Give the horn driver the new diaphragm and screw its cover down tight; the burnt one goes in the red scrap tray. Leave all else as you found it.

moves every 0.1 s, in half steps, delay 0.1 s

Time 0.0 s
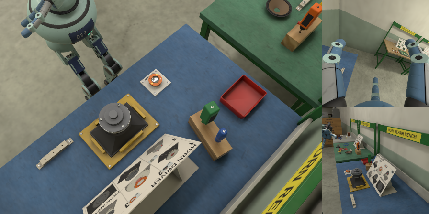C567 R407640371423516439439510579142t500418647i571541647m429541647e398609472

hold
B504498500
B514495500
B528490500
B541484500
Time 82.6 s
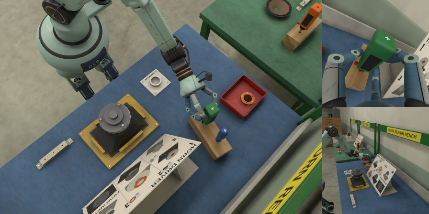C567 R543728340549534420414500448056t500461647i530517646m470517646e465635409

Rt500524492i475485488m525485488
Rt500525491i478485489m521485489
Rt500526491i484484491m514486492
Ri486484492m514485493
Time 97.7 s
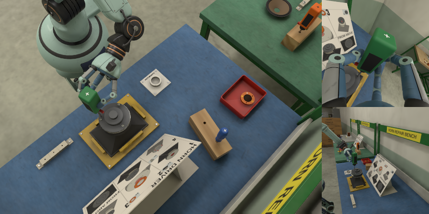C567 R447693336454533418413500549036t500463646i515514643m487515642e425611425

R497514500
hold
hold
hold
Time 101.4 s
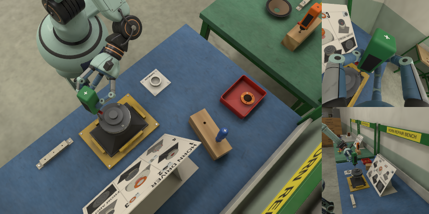C567 R447692336455533417413504549036t500463646i515515643m487515642e424611426

hold
R498508499
hold
hold
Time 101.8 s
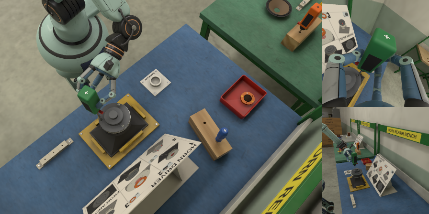C567 R447693336456533417413504548036t500463646i515515643m488516642e424611426

Rm511484491
hold
Rt500523493i487486492
R497510500
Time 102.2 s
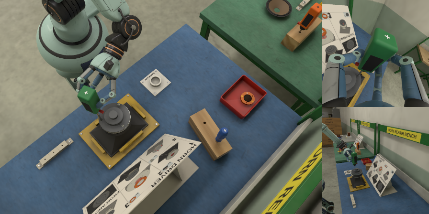C567 R447693336457533416412504547037t500464645i517515644m488518642e424611426

R497512500i486486490m510481489
R497512500
hold
hold
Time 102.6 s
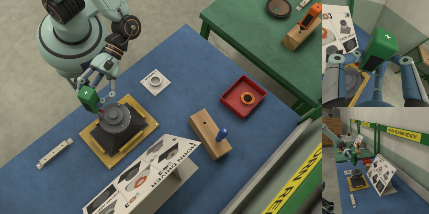C567 R447693336457533416412505547037t500464645i517515644m489518642e424611426

R497514500i485487490m509480490
hold
Rt500523493i485486490m508484492
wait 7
R497506498
R497500498506502502500
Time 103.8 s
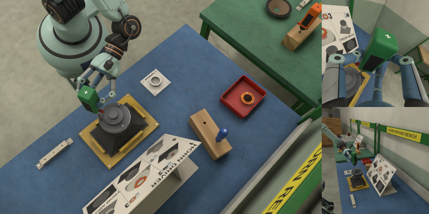C567 R447693336457533416412505547037t500465645i517515644m489518642e424611426

R496500499503494502500
R494502498502484501500
R493502500502478501500
R493502500502478501500i488486492m510485492
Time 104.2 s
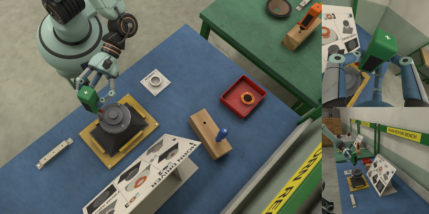C567 R447692336465534413408505539036t500464646i515515643m488517642e419609430

R497496500502488501500
R500488500502496501500i491486493m511487492
R501474498
R502462501
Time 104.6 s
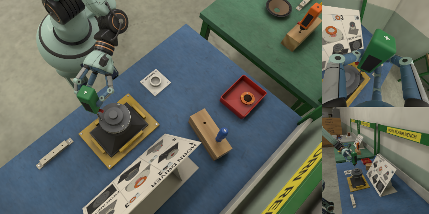C567 R446691335472534410405504531036t500463646i514515643m487516642e414609433

R509462511500504500500
R520470520500508500500
R532482528499510502500
R538492533499512502500
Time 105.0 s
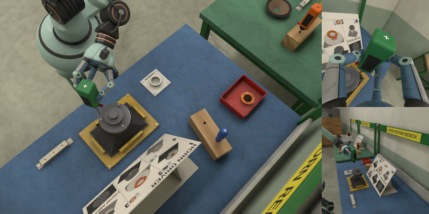C567 R449683339469534411406503535036t500463646i514515643m487516642e413609434

R539498535500514500500t500525491i492486494m512488492
R539500538498516499500
R537502537498514499500
R534506532500512500500
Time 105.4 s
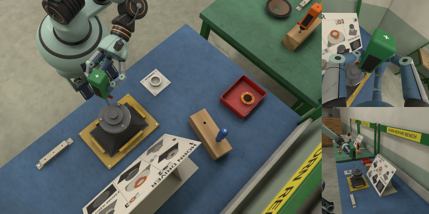C567 R457683347460534415410504544036t500464646i515515643m488517642e420610430

R521514518500508500500
R510522507500504500500i492484493m511487493
R503516502
hold
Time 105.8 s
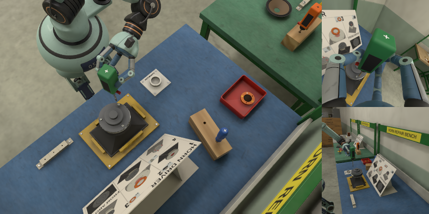C567 R461687351455534417413503548036t500464646i515515643m488517642e425611427

hold
hold
hold
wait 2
R500500500495500496500
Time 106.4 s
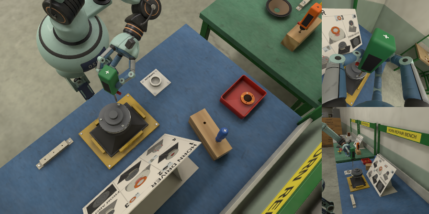C567 R461687351456534417413503548036t500464646i515515643m488517642e425611427

R500500500494500495500
R500500500495500496500
Ri493484494m511488493
hold
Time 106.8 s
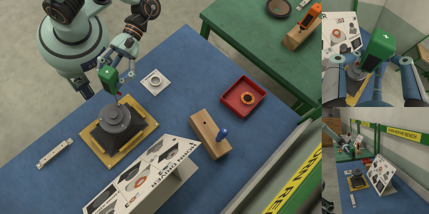C567 R461687351456532416413507548036t500464646i515515643m488517642e426611427

hold
hold
hold
hold
R501506498
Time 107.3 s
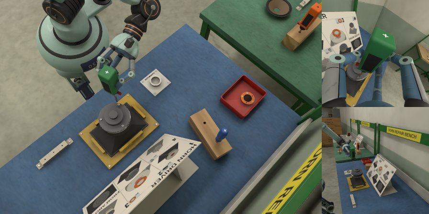C567 R461687351456532416413507548036t500464646i516514643m489517642e426611427

R501514498
R503516500i491484493m509488494
R503512500
R500510500
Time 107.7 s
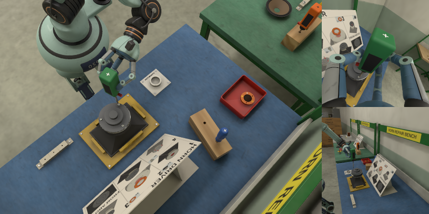C567 R462690350456532416413507548036t500464646i516514643m489517642e428612426

R499510502
R500512500
R500512500
R500512500
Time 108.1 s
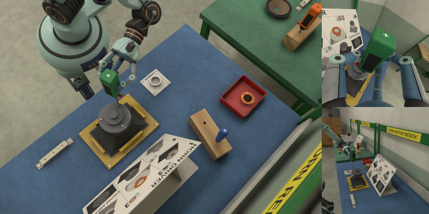C567 R462692350457531416413508548036t500464646i517514644m490517641e429612426

Rt499525490m507488495
hold
hold
hold
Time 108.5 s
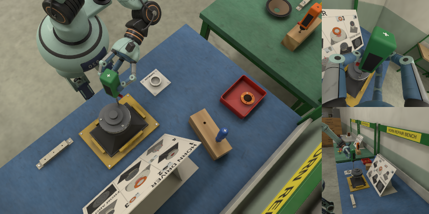C567 R462692350457531415413509548036t500464646i518514644m490517641e430612426

hold
hold
hold
R500510500
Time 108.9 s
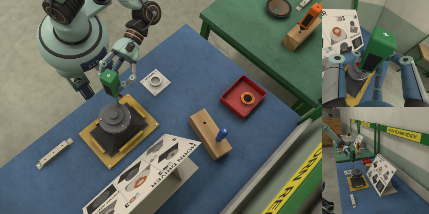C567 R462692350457531415413509548036t500464646i518514644m490517641e430612426

R500512500i489485493m505488496
R498512499
R498512499
hold
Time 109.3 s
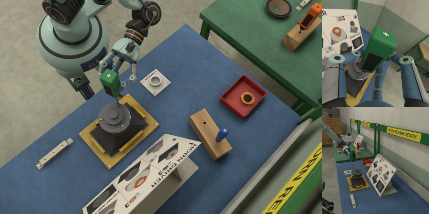C567 R462692350457531415413509548036t500464646i518514644m491517641e430612425

R500512500
hold
R498514499t500524492i484487490m506485493
hold
